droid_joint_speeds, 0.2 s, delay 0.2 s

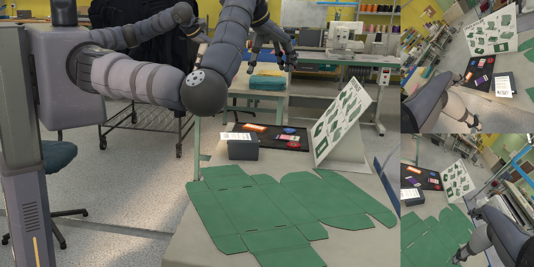R joints 83 74 -44 110 81 -98 31, 478 -380 402, 0 0 -100, 100 0 0, 96, tips 15 -12 123, 21 106 124, 4 106 125, -13 107 122, -28 104 102. L joints 92 23 -71 100 59 -98 69, 564 40 326, 0 0 -100, -100 0 0, 96, tips 15 12 123, 21 -106 124, 4 -106 125, -13 -107 122, -28 -104 102. Torso joints 701. Base. Camera -231 -1178 591, 50 80 -34, 85 -53 2

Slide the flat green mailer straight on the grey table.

[0.00, 0.00, 0.00, 0.00, 0.00, 0.00, 0.00, 0.00, 0.000, 0.000, 0.000, 0.000, 0.000, 0.000, 0.000, 0.000, 0.000, 0.000, 0.000, 0.000, 0.000, 0.000, 0.000, 0.00, 0.00, 0.00, 0.00, 0.00, 0.00, 0.00, 0.00, 0.000, 0.000, 0.000, 0.000, 0.000, 0.000, 0.000, 0.000, 0.000, 0.000, 0.000, 0.000, 0.000, 0.000, 0.000, 0.000, 0.000, 0.000, -0.57]
